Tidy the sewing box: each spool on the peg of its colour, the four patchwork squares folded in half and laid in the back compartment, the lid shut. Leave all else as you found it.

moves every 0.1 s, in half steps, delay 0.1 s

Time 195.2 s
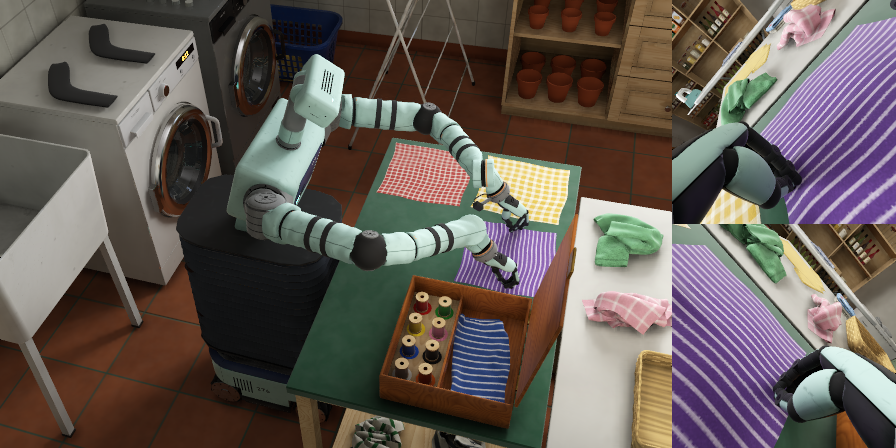C544 R588887590499600500596500471000t513548598i517552603m504551602e500826564 L603888639502600499404502529000t509464602i517466602m503455603e546844714

Rt504517489 Lt504500502m500502501
Rt504517488i501482493m500495498 Lt504500502m500503501
Lt504499502
Rt500486506i501505503m500503503 Lt504498501m500504501
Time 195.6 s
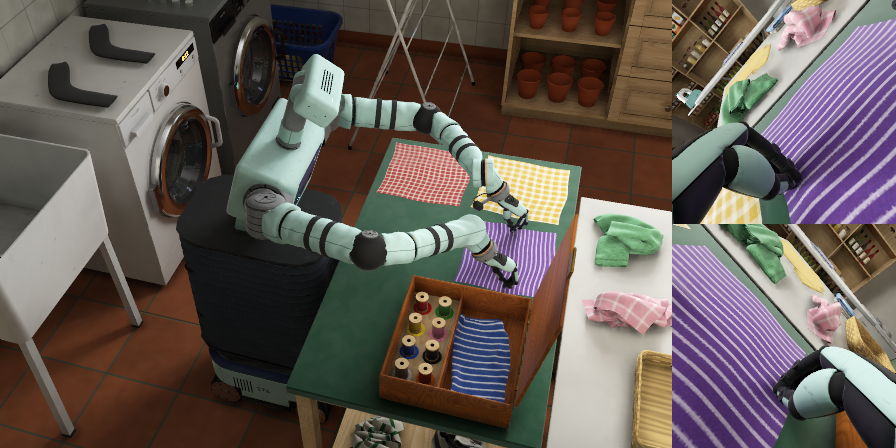C544 R588887590500600500596500471000t513549598i518551603m503549602e500826564 L603888639502600499404502529000t509463604i518464603m503456605e546843714

Rt499486506i499503503m500500503 Lt504496500i500494502m500505500
Ri499502503 Lm500506500
Rt500494503i499496501m500497501 Lt504490496i499501499m501505497
R499498502i500494500m500495500 Lt506476488i499511494m501509494
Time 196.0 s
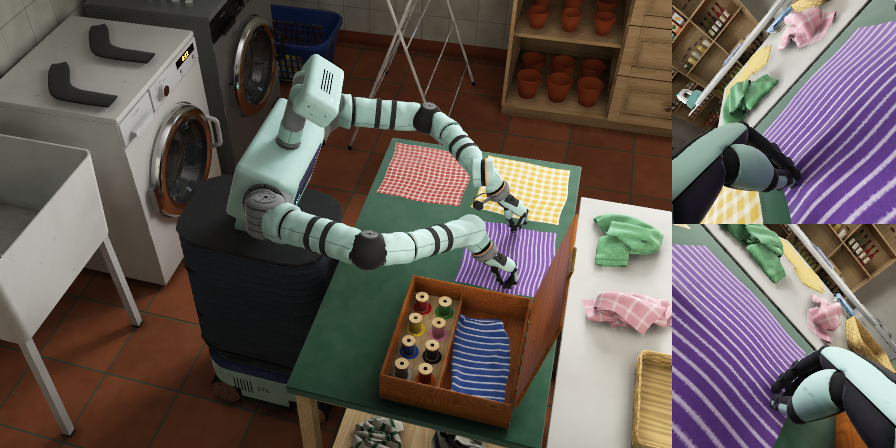C544 R588887590500600500596500471001t512538603i519553606m503549605e500826564 L603887639502600499404502529000t509461604i517461603m503457607e546843714

Ri499492499m500495500 Lt508465478i498519489m502514491
Rt500501501i500491499m500495500 Li498519488
Rt500502501i499491498m500495500 Li498518489
Rt500503501i499491498m500495500 Li498515491
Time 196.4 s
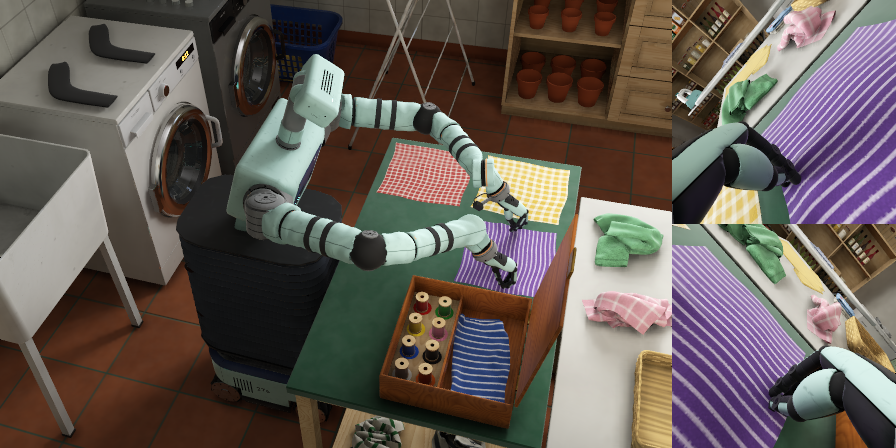C544 R588887590500600500596500471000t512537604i518547607m503544606e500826564 L603888639502600499404502529000t510455602i517466601m502456605e546843714

Ri499494498
Rt502517494i498487495m501493497
Rt505532484i497479489m502488493
R497496501t507540475i497472483m502485491 L498500503i498516489
